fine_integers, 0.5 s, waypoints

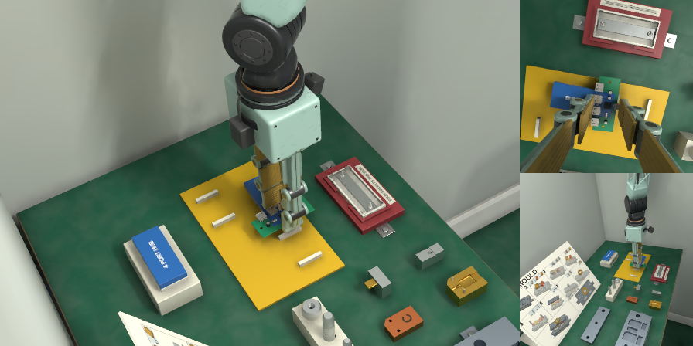R 480 -525 57, 0 0 -100, -5 100 0, 42. Camera 836 198 996, -28 -62 -73, -87 49 -8
48038,-52502,5721,-707,31379,-6,4237

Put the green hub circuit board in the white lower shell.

49115,-52222,5729,3687,31175,-2,3297
